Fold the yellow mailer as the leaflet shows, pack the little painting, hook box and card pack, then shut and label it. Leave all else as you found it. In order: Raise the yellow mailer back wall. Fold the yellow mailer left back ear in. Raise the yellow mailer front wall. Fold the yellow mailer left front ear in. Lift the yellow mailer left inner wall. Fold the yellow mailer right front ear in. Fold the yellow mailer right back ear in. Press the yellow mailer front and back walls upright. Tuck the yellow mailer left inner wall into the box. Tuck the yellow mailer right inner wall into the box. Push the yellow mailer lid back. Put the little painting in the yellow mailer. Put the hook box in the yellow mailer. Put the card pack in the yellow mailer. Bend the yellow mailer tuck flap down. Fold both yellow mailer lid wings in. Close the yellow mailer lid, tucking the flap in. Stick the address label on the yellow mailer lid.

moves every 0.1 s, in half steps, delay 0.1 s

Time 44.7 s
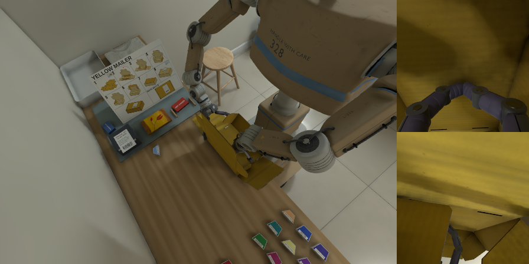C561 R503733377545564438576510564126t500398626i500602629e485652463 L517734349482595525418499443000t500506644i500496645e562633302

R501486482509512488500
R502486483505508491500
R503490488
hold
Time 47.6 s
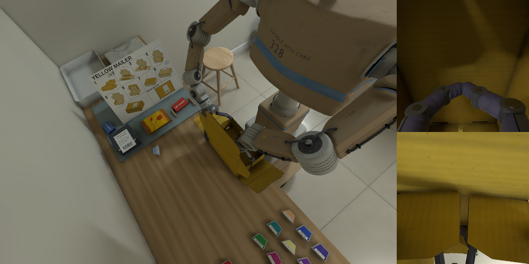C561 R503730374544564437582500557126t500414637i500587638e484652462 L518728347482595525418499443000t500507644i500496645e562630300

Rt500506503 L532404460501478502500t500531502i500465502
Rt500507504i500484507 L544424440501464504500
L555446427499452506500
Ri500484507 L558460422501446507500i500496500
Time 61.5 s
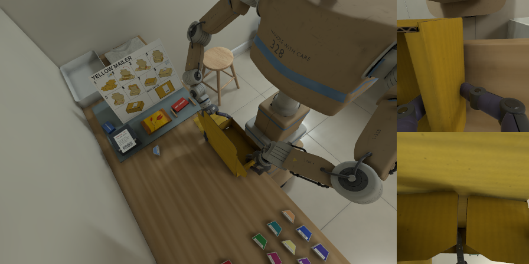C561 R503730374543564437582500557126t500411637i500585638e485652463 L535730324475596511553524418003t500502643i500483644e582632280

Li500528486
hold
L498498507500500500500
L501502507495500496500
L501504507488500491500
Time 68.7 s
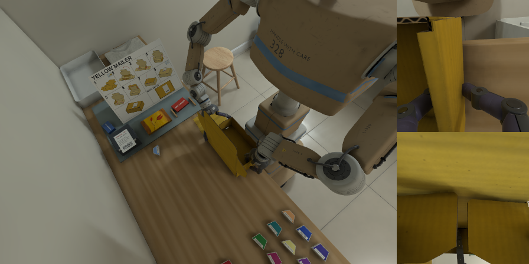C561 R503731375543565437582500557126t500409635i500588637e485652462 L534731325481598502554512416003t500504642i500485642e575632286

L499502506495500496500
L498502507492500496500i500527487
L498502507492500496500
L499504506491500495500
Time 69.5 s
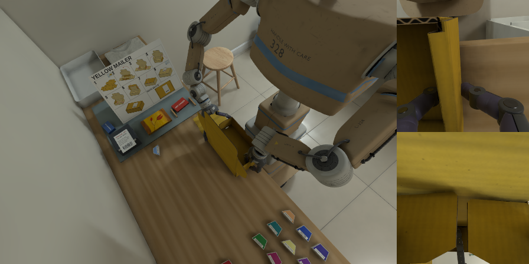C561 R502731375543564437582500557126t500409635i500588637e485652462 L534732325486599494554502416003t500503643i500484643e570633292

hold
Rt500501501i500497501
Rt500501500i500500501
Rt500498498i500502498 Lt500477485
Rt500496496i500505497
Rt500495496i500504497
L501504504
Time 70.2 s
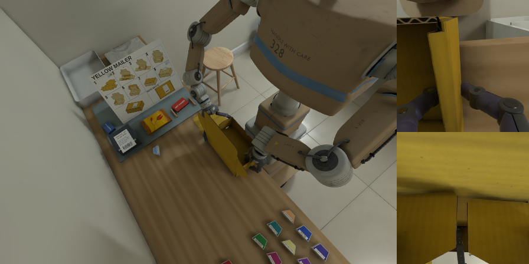C561 R503731374543564437582500557126t500407633i500591636e485652462 L534732325486599494554502416003t500503643i500484643e570633292

Rt500499500i500503498
hold
R496494511
R482488529
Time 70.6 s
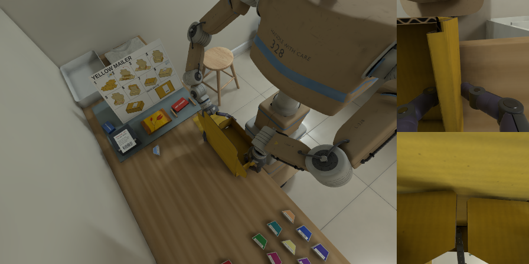C561 R503731374543564437582500557126t500404631i500595633e485652462 L534732325486599494554502416003t500503643i500484643e569633292

R480478549
R487466561
R497468551
R501482524
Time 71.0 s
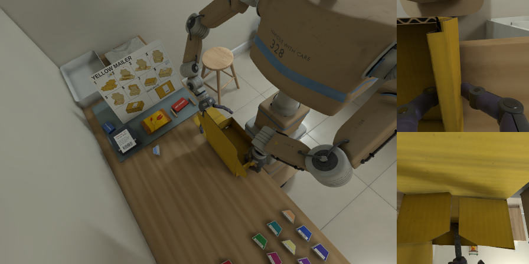C561 R499725386543565437582501557126t500404632i500595633e483646473 L534732325486599494554502416003t500503643i500484643e569633292

hold
hold
hold
hold
R508480507503502500500t500514510i500488508
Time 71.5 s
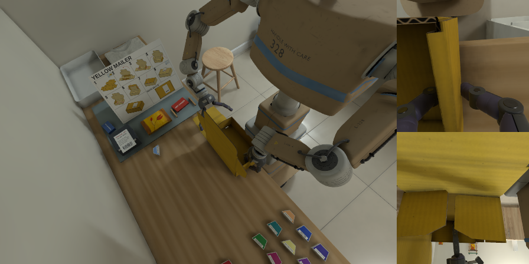C561 R499725387543564437582500557126t500404632i500595633e483646474 L534732325486599494554502416003t500503643i500483643e569633292

R514464512504502502500
R520458512504502502500t500514510
R522458508505502504500t500512507i500487508
R525458496505502504500t500510505i500488507
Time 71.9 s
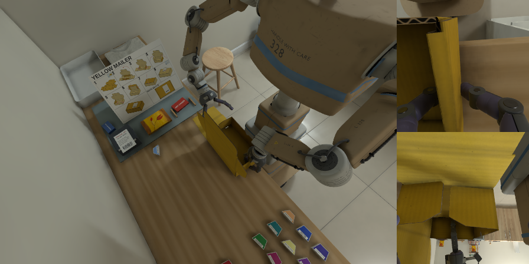C561 R501719389542566438583500556126t500417641i500585640e483643478 L534732325486599494554502416003t500503643i500483643e569633292

R525464483505502504500t500509503i500489505
R523474472505502504500t500506501i500488503
R523482462t500505500i500489501
R524486459504500502500i500488500 Lt500477484i500525489
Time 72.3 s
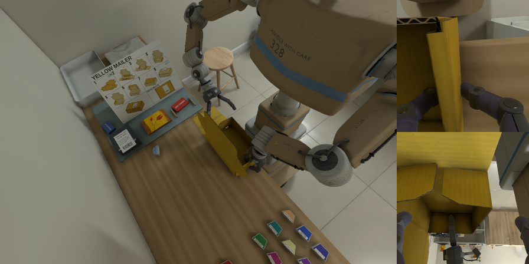C561 R506712386539570440584500554126t500429646i500572646e482641478 L534732325486599494554502416003t500503643i500483643e569633292

R522488457505498504500t500506500i500489500
R521490458t500510500i500489500
R519490460502500503500t500510500i500489500
R519492460t500508500i500490500
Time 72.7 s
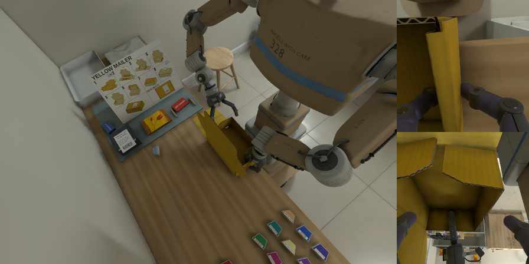C561 R510710377538572442584500555105t500436646i500558647e481644470 L534732325486599494554502416003t500502643i500483643e569633292

R521494458504500502500t500507500i500496500
R520498457t500507500i500497500
R520500457t500507500
R518502458t500502501i500488500
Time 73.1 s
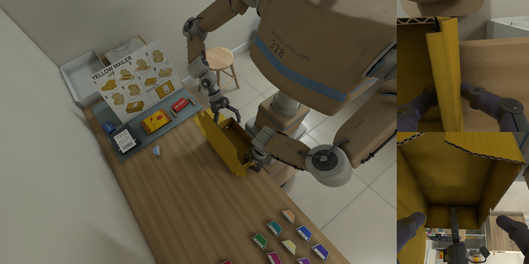C561 R514709368537574444584500555087t500446646i500550647e480647460 L534732325486599494554502416003t500502643i500483643e569633292

R516502459t500501500i500499500
R518502458t500501500i500499500
R518504458t500503499i500505500
R516504459
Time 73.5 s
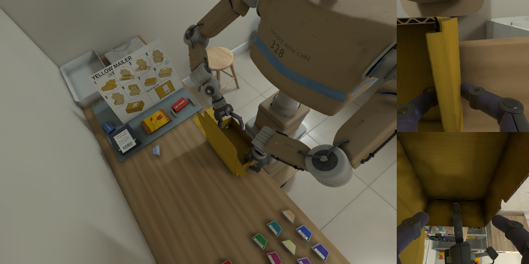C561 R517710358537574444584499555079t500450647i500545647e482649451 L534732325486599494554502416003t500502643i500483643e569633292

R517508456
R522524450497500500500
R525542445494500499500
R526548449493502498500
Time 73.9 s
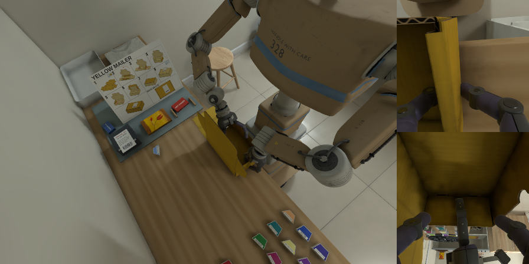C561 R521714348538574444584500555079t500452646i500548647e485652441 L534732325486599494554502416003t500502643i500483643e569633292

R524546459493502498500
R521546466495500496500
R521544468495500496500
R519542470493502498500
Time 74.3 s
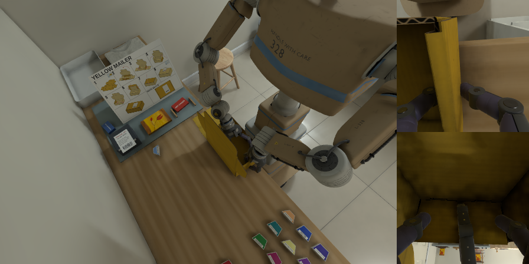C561 R526724338540570441584499555079t500452646i500548647e492657432 L534732325486599494554503416003t500502643i500483643e569633292

R521540471493502498500
R517528476
R514516482
R510510490
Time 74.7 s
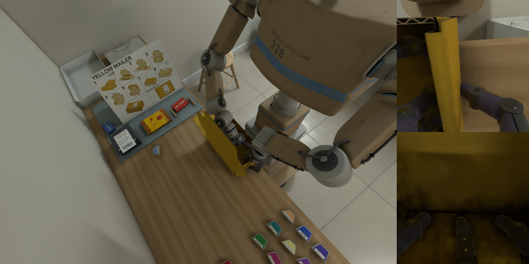C561 R530733331541567438584500555079t500452646i500548647e500660424 L534732325486599494554503416003t500502643i500483643e569633292

R508508494
Rt500499500i500499500
hold
Rt500499501
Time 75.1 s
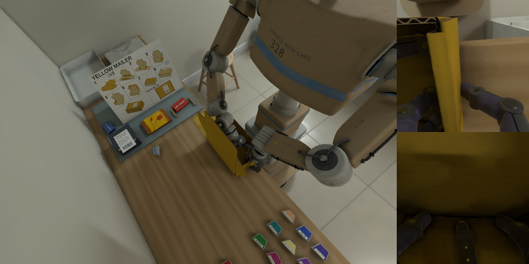C561 R530734331541567437584500554080t500452645i500549646e501660423 L534732325486599494554502416003t500502643i500483643e569633292

Ri500498501
Lt500482489i500520493
L501502504t500494497i500507499
L499500506t500501500i500499500
Rt500498500i500497501 L499500506t500503500i500497500
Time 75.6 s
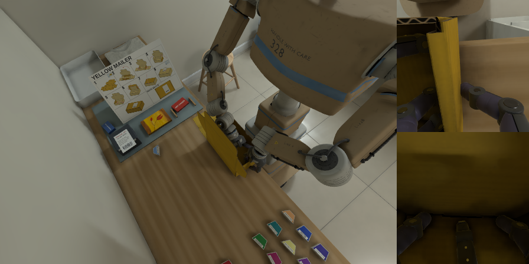C561 R530734331540567437584500554080t500452646i500549646e501660423 L534732325486599494554502416003t500503643i500483643e569633292

L499498506t500504499i500495500
Ri500497502 L502496506t500518501i500488502
L502494506t500521501i500491502
R504506499 L501494504t500522501i500496502
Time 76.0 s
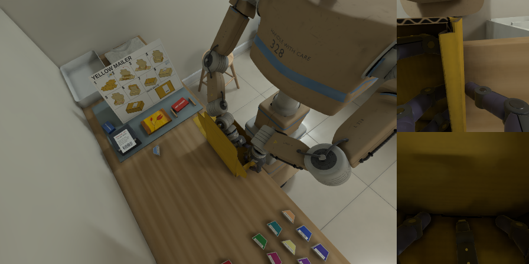C561 R531734330541566437584500554080t500451646i500548646e501660422 L534732326486599494554502416023t500515644i500476644e569633293

Rt500499501i500498501 L500494503t500508501i500501502
Lt500499501
hold
Rt500499500
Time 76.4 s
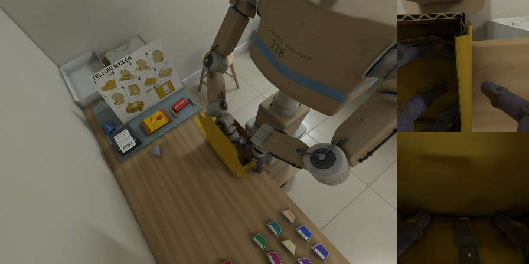C561 R531734330541566437584500555080t500451646i500548647e501660422 L533731327486599494554502416038t500529646i500474646e568633293

hold
L502492499t500495500i500505500
L505460496505500504500
Ri500498500 L506426495513500507500t500495500i500505500
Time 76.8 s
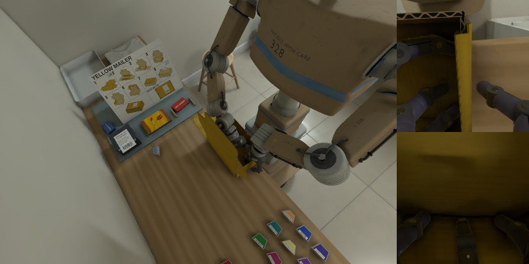C561 R531734330541566437584500555080t500451646i500548647e501660422 L534730327486599494554503416031t500524646i500477647e568633293

L506410495516500511500t500495500i500505500e530444444
L506414495515506509500t500495500i500505500
L503446498507534509500t500495500i500505500
L502478499499566511500t500495500i500505500
